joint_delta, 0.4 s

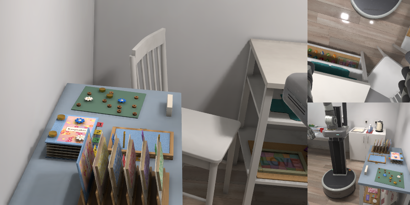R joints 17 4 -6 120 -18 67 -132, 441 -163 341, 0 0 -100, 0 100 0, 152, tips 0 -92 176, 30 90 178, 0 90 178, -30 90 178. Torso joints 831. Base. Camera -1117 834 866, 87 -18 -45, -17 -98 7

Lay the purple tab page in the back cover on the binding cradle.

R498500501500498501503500 B522501550
